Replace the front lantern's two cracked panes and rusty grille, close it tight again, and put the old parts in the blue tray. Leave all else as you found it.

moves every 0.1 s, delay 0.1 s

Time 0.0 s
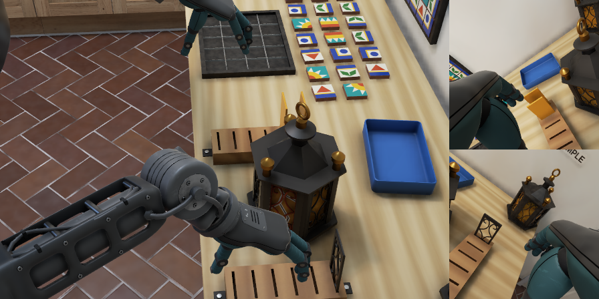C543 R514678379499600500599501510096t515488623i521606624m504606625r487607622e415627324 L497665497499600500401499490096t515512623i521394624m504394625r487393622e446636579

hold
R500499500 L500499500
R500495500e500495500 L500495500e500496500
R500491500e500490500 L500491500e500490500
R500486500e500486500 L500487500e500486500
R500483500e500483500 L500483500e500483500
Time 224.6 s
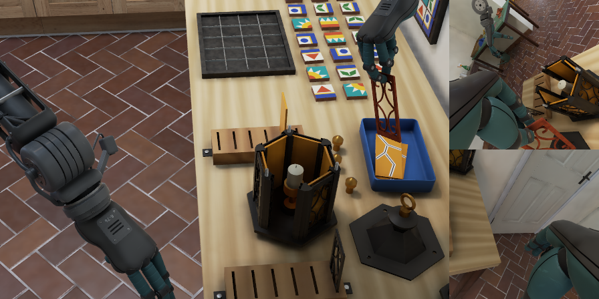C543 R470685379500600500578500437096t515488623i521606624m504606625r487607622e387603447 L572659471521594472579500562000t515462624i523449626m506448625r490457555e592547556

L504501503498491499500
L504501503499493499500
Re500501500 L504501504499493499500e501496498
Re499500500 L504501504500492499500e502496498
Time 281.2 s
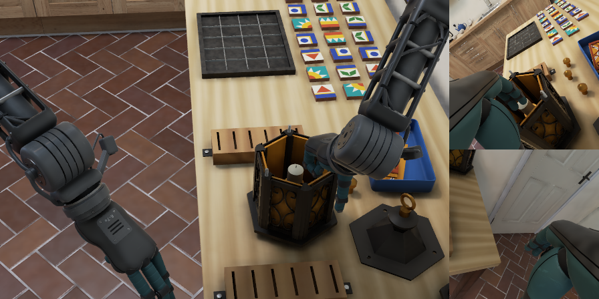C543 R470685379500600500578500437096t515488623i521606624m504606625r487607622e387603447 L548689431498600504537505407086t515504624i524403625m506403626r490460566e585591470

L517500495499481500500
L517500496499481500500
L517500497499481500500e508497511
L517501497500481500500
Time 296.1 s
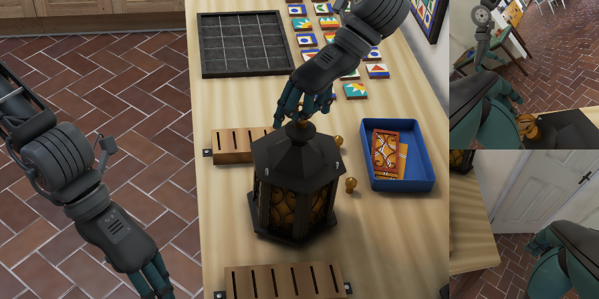C543 R470685379500600500578500437096t515488623i521606624m504606625r487607622e387603447 L535669453490599494582511556069t515507624i517397625m505448599r490460566e598575533

Lm501502493
Lm500500494
Lm500500496
hold
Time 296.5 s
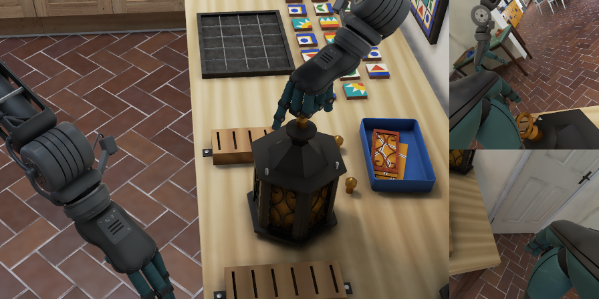C543 R470685379500600500578500437096t515488623i521606624m504606625r487607622e387603447 L536669454491599494582511556071t515512623i516394624m506456575r490460566e598575533

hold
hold
L500494501t500485502i500515502
L500488504t500482502i500517502
L501484514501501499500i500515501
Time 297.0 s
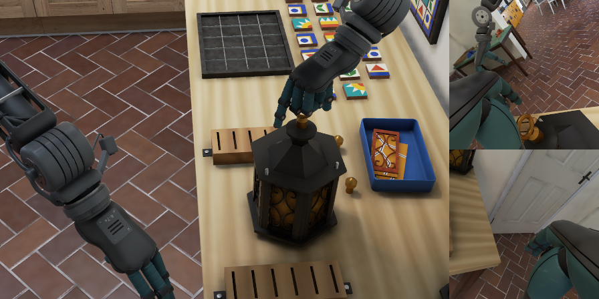C543 R470685379500600500578500437096t515488623i521606624m504606625r487607622e387603447 L536667454491599494582511556059t515504624i516403626m506456575r490460566e598575533

L501485526t500489500i500510500
L503496539501501499500t500489500i500510500
L505510547501500499500t500488499i500510499m500500499
L513517546501500499500t500497500i500502500m501500500
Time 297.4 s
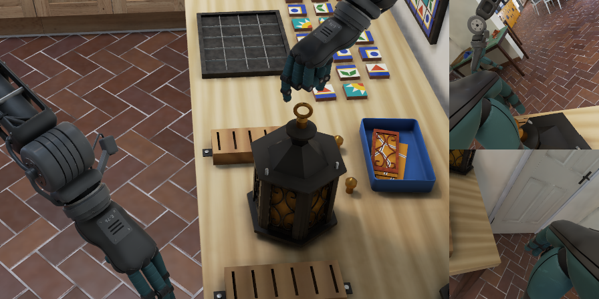C543 R470685379500600500578500437096t515488623i521606624m504606625r487607622e387603447 L537665470492600495583509555033t515486625i516420626m506456574r490460566e596565545

L524520541501501498500t500495499i500507499
L535521531501501498500t500501500i499500500
L541522522501501498500m499500500
L538530515501501498500m499500500
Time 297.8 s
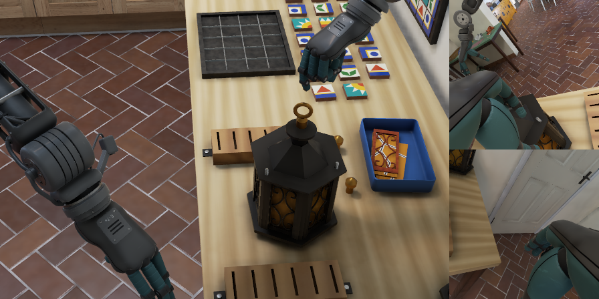C543 R470685379500600500578500437096t515488623i521606624m504606625r487607622e387603447 L548672483495600497583506555029t515484624i515424625m507456574r490460566e595559549

L530539511
L520547505501501499500i500499500
L513551503502501498500e500534480
L507552501e497536478
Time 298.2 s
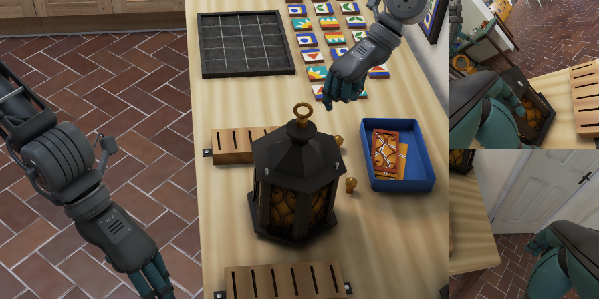C543 R470685379500600500578500437096t515488623i521606624m504606625r487607622e387603447 L560693488496600499584504554031t515485624i515421625m506456574r490460566e595571544

L504552500501501498500
L500549501501501498500
L499543500501500498500
L500531500
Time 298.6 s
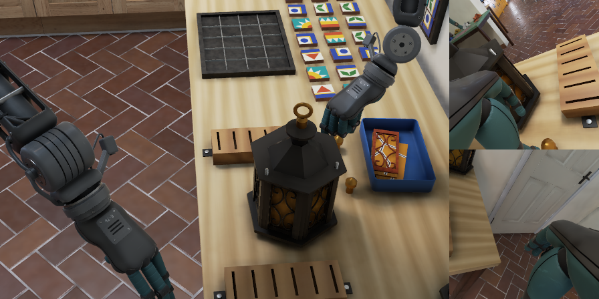C543 R470685379500600500578500437096t515488623i521606624m504606625r487607622e387603447 L561712488498600500585502553031t515485624i515421625m506456574r490460566e591583537

L500519500
L501508500500500499500
hold
L501500500
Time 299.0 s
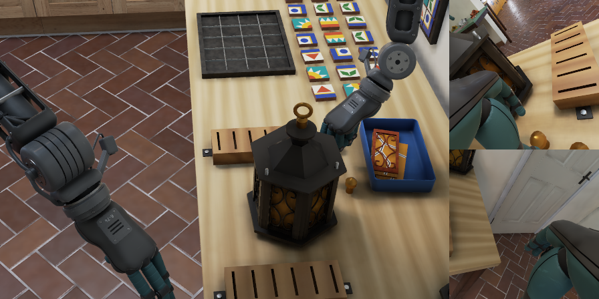C543 R470685379500600500578500437096t515488623i521606624m504606625r487607622e387603447 L561719488499600500585501553031t515485624i515421625m506456574r490460566e587591534

hold
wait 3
L501508500t500495500i500505500
L501517500
L500521499t500495500i500505500e491516489
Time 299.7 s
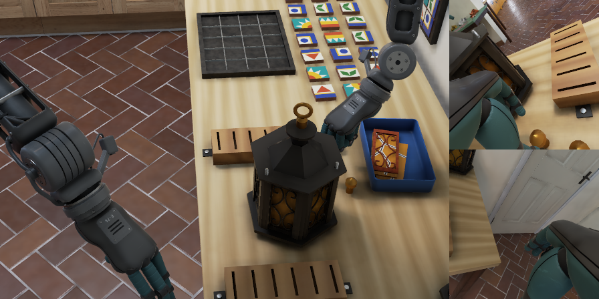C543 R470685379500600500578500437096t515488623i521606624m504606625r487607622e387603447 L562722488500600500585500553028t515483624i515423625m506456574r490460566e585594533

L500519500t500496500i500505500
L501511499t500496500i500505500
Lt500496500i500505500
Lt500496500i500505500
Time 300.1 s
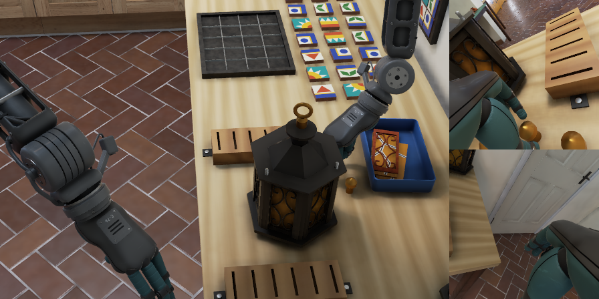C543 R470685379500600500578500437096t515488623i521606624m504606625r487607622e387603447 L562728488499600500585500553020t515478624i515429625m506456574r490460566e583598530

L501500500t500496500i500505500
Lt500496500i500505500
Lt499496500i500505500
Lt499495500i500505500
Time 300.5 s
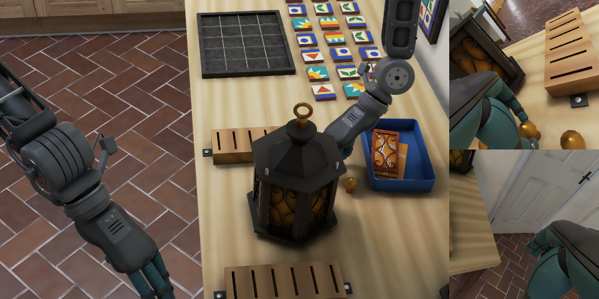C543 R470685379500600500578500437096t515488623i521606624m504606625r487607622e387603447 L562728488499600500585500553014t516474624i515434626m506456574r490460566e583598530

Lt499500500i500503500
Lt501494498i501506498m500500499
Lt502488497i502512496m500500497r500500497
Lt502483495i502515495
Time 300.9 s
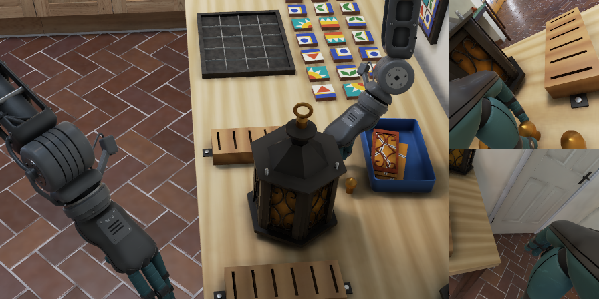C543 R470685379500600500578500437096t515488623i521606624m504606625r487607622e387603447 L562728488499600500585500553012t515473625i515437626m506456574r490460566e583598530

L500499500m500500497r500500497
L500494500t501483495i502515495m500500497r500500497
L500486500500499499500t501484496m500500497
L501476500500493499500m500500497r500500497
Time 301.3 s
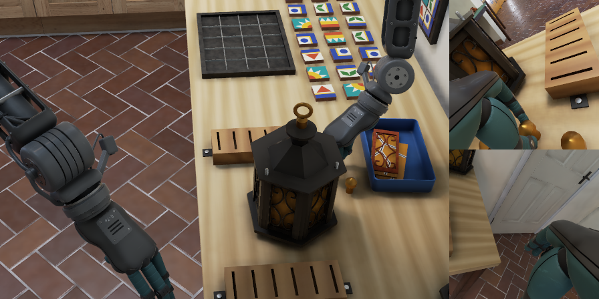C543 R470685379500600500578500437096t515488623i521606624m504606625r487607622e387603447 L562727488499600500585500553010t515471624i515437625m506456570r490460562e584597531

L500468501500487500500
L500464501500483501500m500500497r500499497
L500462500499481501500
L500462498499481500500m500500497r500499498
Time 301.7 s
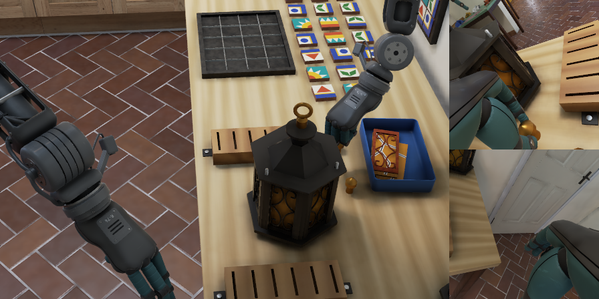C543 R470685379500600500578500437096t515488623i521606624m504606625r487607622e387603447 L562715488500600501575499566010t515471624i515437625m506456567r490460558e588586539

L499462497500481500500
L498463492500481501500m500499497r500499499
L497464488500481501500
L496467483499482500500
